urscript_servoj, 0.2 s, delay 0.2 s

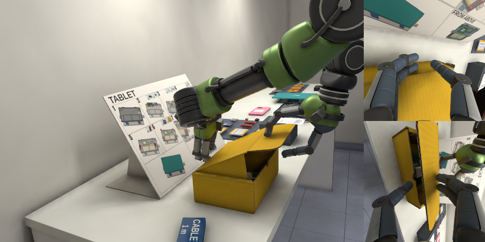R joints -41 -9 102 -2 -81 35, 452 23 937, 77 14 -62, 63 0 78, 47, tips 0 -32 146, 12 31 146, -12 32 147. L joints -6 30 36 74 -67 59, 650 11 885, 23 -43 -88, -2 -90 43, 23, tips 0 21 145, 12 -20 146, -12 -19 147. Torso joints 786. Base. Camera 276 757 1200, 50 -83 -26, -86 -50 -8
servoj([-0.7184, -0.1605, 1.7830, -0.0419, -1.4075, 0.6153]) # right
rq_move(160) # right
set_thumb([0.000, -0.032, 0.146]) # right
set_index([0.012, 0.031, 0.146]) # right
set_middle([-0.012, 0.032, 0.147]) # right
servoj([-0.0986, 0.5297, 0.6269, 1.2872, -1.1731, 1.0311]) # left
rq_move(208) # left
set_thumb([0.000, 0.021, 0.145]) # left
set_index([0.012, -0.020, 0.146]) # left
set_middle([-0.012, -0.019, 0.147]) # left
set_torso([0.786])
set_base([0.000, 0.000, 0.0000])

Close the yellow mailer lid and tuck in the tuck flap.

servoj([-0.6856, -0.1280, 1.8485, 0.0618, -1.6288, 0.5952]) # right
rq_move(158) # right
set_thumb([0.000, -0.033, 0.146]) # right
set_middle([-0.012, 0.031, 0.147]) # right
servoj([-0.0983, 0.5276, 0.6271, 1.2917, -1.1709, 1.0285]) # left
rq_move(207) # left
set_index([0.012, -0.019, 0.146]) # left
set_middle([-0.012, -0.020, 0.146]) # left
set_base([0.000, 0.000, 0.0001])
